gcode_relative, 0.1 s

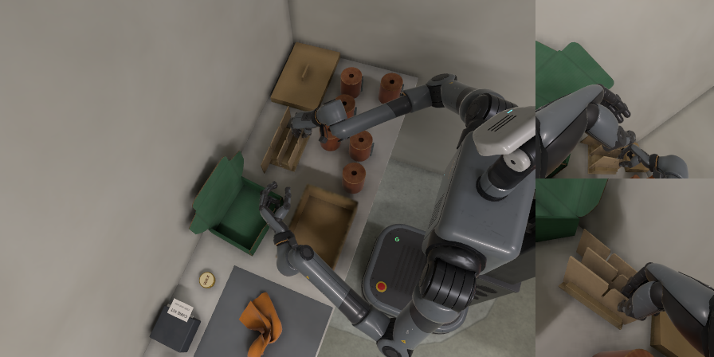R 614 -199 76, 5 2 -100, 100 4 5, 0, tips 16 41 123, 24 55 124, 6 55 124, -13 41 58. L 556 89 279, 4 -100 2, -100 -4 -6, 26, tips 17 -26 124, 25 -68 125, 6 -68 125, -13 -40 67. Base. Camera 255 445 1468, 27 -29 -92, -91 -39 -14

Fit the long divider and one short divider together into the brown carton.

T1 G91 G1 X-0.1 Y0.2 Z8.8
T2 G91 G1 X0.0 Y0.0 Z0.0 A0.0 B0.0 C0.0 S25.7
